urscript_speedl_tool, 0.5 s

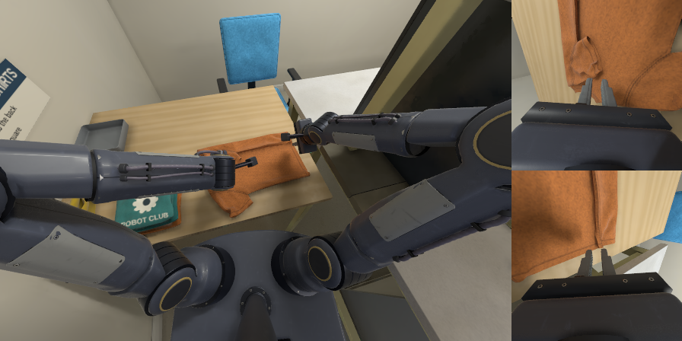R 155 513 459, -15 82 55, -21 -57 79, 16. L -114 510 322, -15 82 55, 20 57 -80, 16. Base. Head -5 58. Camera 585, 0 85 53, 100 0 0

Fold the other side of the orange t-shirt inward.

speedl(in_tool([-0.006, -0.030, -0.046, 0.25, 0.00, 0.00]), a=5) # right
rq_move(197) # right
speedl(in_tool([-0.001, 0.031, -0.048, -0.25, 0.00, 0.00]), a=5) # left
rq_move(196) # left
set_base([0.000, 0.000, 0.000])
set_head([0.00, 0.00])
